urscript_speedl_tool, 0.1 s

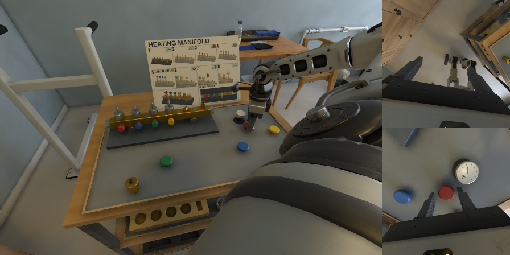R 230 429 476, 0 100 0, 31 1 95, 52. L -425 197 -60, 0 100 0, 69 0 73, 110. Base. Head -47 43. Camera 1270, 0 69 73, 100 0 0

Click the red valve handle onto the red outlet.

speedl(in_tool([-0.005, -0.002, 0.020, 0.00, 0.00, 0.00]), a=5) # right
rq_move(135) # right
speedl(in_tool([0.000, 0.000, 0.000, 0.00, 0.00, 0.00]), a=5) # left
rq_move(0) # left
set_base([0.000, 0.000, 0.00])
set_head([0.00, 0.00])
